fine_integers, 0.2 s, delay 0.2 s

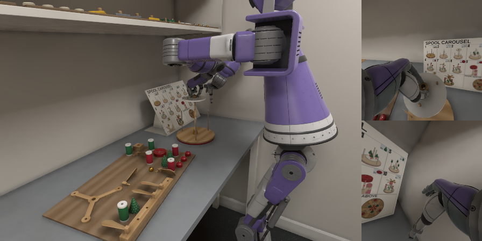R 490 -400 172, 27 -32 -91, 59 -69 42, 96, tips 15 -12 123, 21 106 124, 4 106 125, -13 107 122. L 428 -85 249, 21 -33 -92, -85 -53 0, 12, tips 16 -28 124, 15 -64 125, 7 -45 64, -10 -42 57. Base. Camera -135 899 501, 53 -78 -33, -84 -54 -4
49002,-39990,17189,25598,9387,2015,9600,1494,-1209,12305,2110,10568,12423,397,10634,12531,-1253,10671,12162,42801,-8504,24872,25333,-14129,5247,1151,1566,-2813,12387,1507,-6444,12512,682,-4485,6358,-988,-4247,5686,0,0,0

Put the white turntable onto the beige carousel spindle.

48993,-39976,17189,25594,9389,2008,9600,1492,-1200,12307,2113,10562,12425,393,10631,12533,-1256,10666,12164,42500,-8464,22807,25446,-14079,5330,0,1648,-3484,12219,1600,-5768,12333,680,-4492,6383,-988,-4320,5625,-10,16,1
